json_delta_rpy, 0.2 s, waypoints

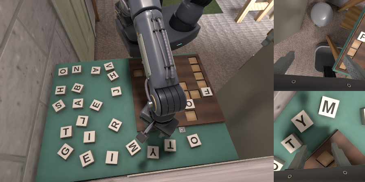R 592 -314 69, 4 -5 -100, -84 -54 0, 53. L 501 201 244, 0 0 -100, 0 -100 0, 110. Base. Camera 697 -434 615, -44 20 -88, 38 92 1

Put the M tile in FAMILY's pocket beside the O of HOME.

{"right": {"position": {"x": 15.4, "y": -58.9, "z": -6.9}, "rotation": {"roll": 2.3, "pitch": 1.1, "yaw": -12.5}}, "left": {"position": {"x": 0.3, "y": -0.1, "z": -0.1}}, "base": {"forward": 0.0, "left": 0.1, "turn_left": 0.0}}
